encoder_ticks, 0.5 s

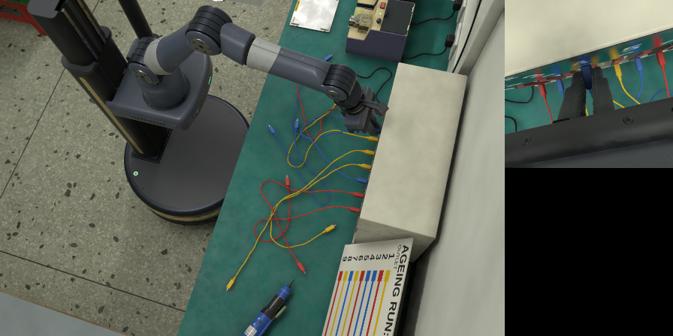R joints 6 49 45 3 59 -7, 750 -67 985, 47 0 -88, 0 -100 0, 11. Torso joints 418. Base. Camera 754 -694 2248, -21 32 -92, 95 30 -11
2122,2606,2556,2085,2716,1965,11,418,0,0,2048

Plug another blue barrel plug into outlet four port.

2122,2604,2562,2086,2710,1963,24,418,0,0,2048
